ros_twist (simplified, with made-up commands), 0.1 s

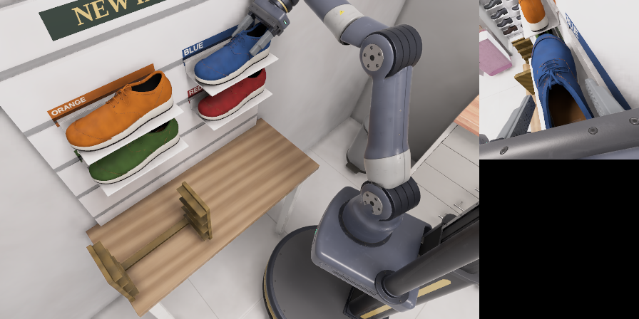R 582 -121 509, 33 73 -60, 91 -41 1, 76. Base. Camera 224 551 1006, 27 -52 -81, -86 -51 4

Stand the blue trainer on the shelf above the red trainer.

twist: {linear: {x: -0.024, y: -0.046, z: 0.075}, angular: {x: 0.00, y: 0.00, z: 0.00}}
gripper: {position: 0.076}
cmd_vel: {linear: {x: 0.000, y: 0.000}, angular: {z: 0.00}}
